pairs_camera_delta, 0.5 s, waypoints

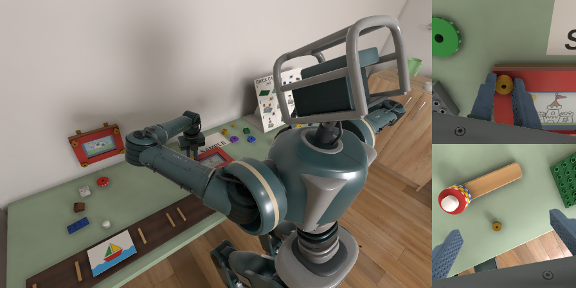R 421 -88 1067, -5 77 63, 95 -16 27, 110. L -111 61 991, -5 77 64, 92 -22 33, 21. Base. Camera 726, 5 -77 -64

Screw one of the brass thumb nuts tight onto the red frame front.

R: position x=+0 y=+0 z=+0 | L: position x=+0 y=+2 z=+0 rotation rx=-0.8 ry=+12.5 rz=+10.2 grip=+15 | base forward=-1 left=+0 turn_left=+0.0
